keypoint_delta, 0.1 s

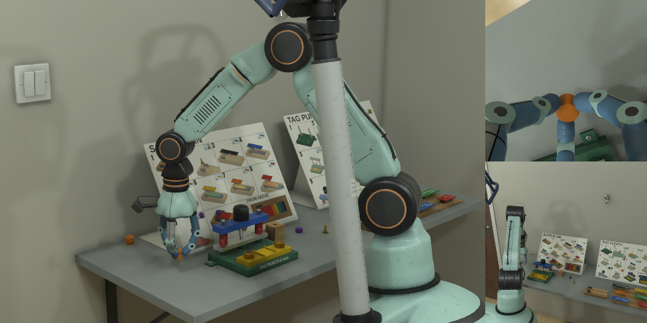R -154 622 1587, -1 100 0, 22 0 97, 16, tips 0 -15 146, 14 8 146, -15 8 146. Base. Camera 685, 0 25 97, 100 0 0

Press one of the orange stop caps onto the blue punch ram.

R513455510501500515500500484t500508496i490494495m512493493
